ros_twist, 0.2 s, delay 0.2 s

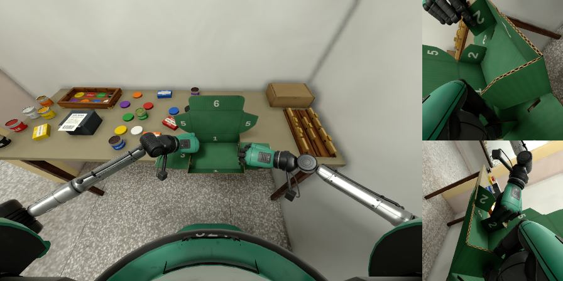R 390 -125 844, 51 29 -81, 2 94 35, 0, tips 14 38 124, 17 51 125, 7 44 69, -9 40 61, -21 40 55. L 461 86 823, 56 5 -83, -9 100 0, 0, tips 13 -39 124, 17 -50 125, 6 -45 62, -10 -43 56, -22 -42 51. Base. Head 0 49. Camera 106 0 1345, 60 0 -80, 0 -100 0

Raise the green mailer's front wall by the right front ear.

right_twist: {linear: {x: 0.022, y: -0.002, z: -0.013}, angular: {x: -0.01, y: 0.32, z: -0.01}}
right_gripper: {position: 0.000}
right_thumb: {thumb_x: 0.000, thumb_y: 0.000, thumb_z: 0.000}
right_index: {index_x: 0.000, index_y: 0.000, index_z: 0.000}
right_middle: {middle_x: 0.000, middle_y: 0.000, middle_z: -0.012}
right_ring: {ring_x: 0.001, ring_y: 0.002, ring_z: -0.006}
right_little: {little_x: -0.002, little_y: 0.005, little_z: -0.006}
left_twist: {linear: {x: 0.000, y: 0.000, z: 0.000}, angular: {x: 0.00, y: 0.00, z: 0.00}}
left_gripper: {position: 0.000}
left_thumb: {thumb_x: 0.000, thumb_y: 0.000, thumb_z: 0.000}
left_index: {index_x: 0.000, index_y: 0.000, index_z: 0.000}
left_middle: {middle_x: 0.000, middle_y: 0.000, middle_z: 0.000}
left_ring: {ring_x: 0.000, ring_y: 0.000, ring_z: 0.000}
left_little: {little_x: 0.000, little_y: 0.000, little_z: 0.000}
cmd_vel: {linear: {x: 0.000, y: 0.000}, angular: {z: 0.00}}
head: {pan: 0.00, tilt: 0.00}
